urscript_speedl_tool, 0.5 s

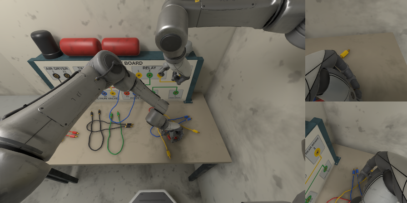R 74 299 420, -36 83 43, 92 40 2, 36, tips 13 14 126, 16 86 127, 7 47 80, -11 44 71. L 148 685 308, 18 91 -37, -89 -1 -45, 0, tips 18 -42 122, 20 -59 123, 7 -47 71, -11 -45 63. Base. Head -1 47. Camera 702, 0 74 68, 100 0 0

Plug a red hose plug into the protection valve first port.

speedl(in_tool([0.000, 0.000, 0.000, 0.00, 0.00, 0.00]), a=5) # right
rq_move(166) # right
set_thumb([0.000, 0.000, 0.000]) # right
set_index([0.000, 0.000, 0.000]) # right
set_middle([0.000, 0.000, 0.000]) # right
set_ring([0.000, 0.000, 0.000]) # right
speedl(in_tool([-0.004, -0.019, -0.029, 0.00, 0.06, 0.01]), a=5) # left
rq_move(252) # left
set_thumb([-0.004, 0.031, 0.010]) # left
set_index([-0.006, -0.031, 0.012]) # left
set_middle([0.000, 0.004, 0.018]) # left
set_ring([0.000, 0.003, 0.015]) # left
set_base([0.000, 0.000, 0.000])
set_head([0.00, 0.00])
